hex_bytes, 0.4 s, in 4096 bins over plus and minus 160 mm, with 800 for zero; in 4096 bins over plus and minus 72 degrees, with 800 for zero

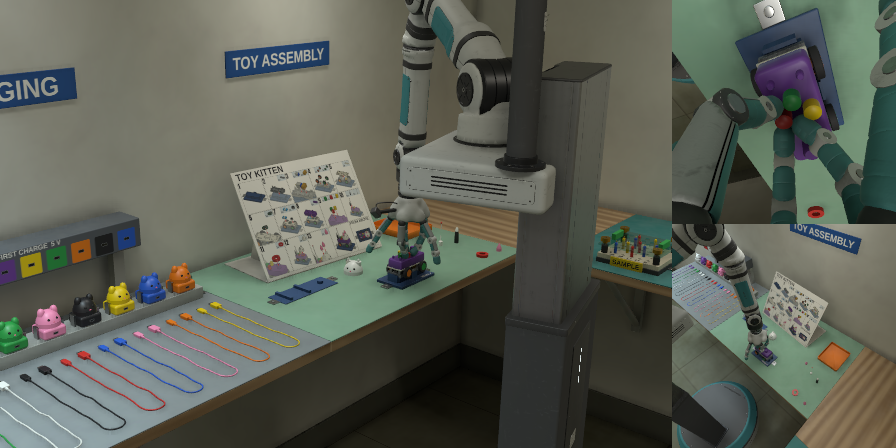R 187 730 2057, 0 100 0, 45 0 89, 13, tips 0 -15 147, 95 -31 143, 9 11 147, -8 12 147, -89 -29 145. Base. Camera 811, 0 30 95, 100 0 0

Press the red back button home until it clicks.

800800800800800800E4D8007F08008437E77D48148128007ED8108027A77E67D4800800800
